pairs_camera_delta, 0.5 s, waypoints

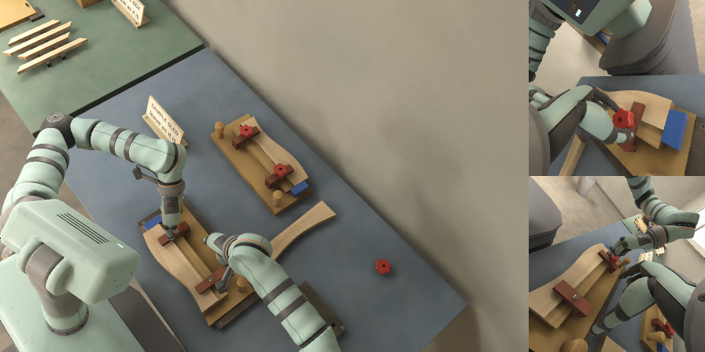R -108 189 1191, -5 51 86, -64 -68 36, 61, tips 12 -11 103, 13 89 104, 5 37 63. L -230 132 1272, -6 51 86, -16 -85 50, 23, tips 13 -14 104, 13 -60 105, 5 -38 53. Base. Camera 2066, 5 -51 -86

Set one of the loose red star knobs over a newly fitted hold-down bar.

R: position x=+67 y=-2 z=+6 rotation rx=-0.8 ry=+7.2 rz=+12.1 grip=-16 thumb thumb_x=+0 thumb_y=+12 thumb_z=+1 index index_x=+0 index_y=-12 index_z=+1 middle middle_x=+0 middle_y=+0 middle_z=+0 | L: position x=+1 y=-1 z=-1 grip=+2 thumb thumb_x=+0 thumb_y=+1 thumb_z=+0 index index_x=+0 index_y=-2 index_z=+0 middle middle_x=+0 middle_y=+0 middle_z=+0 | base forward=+0 left=+0 turn_left=+0.0
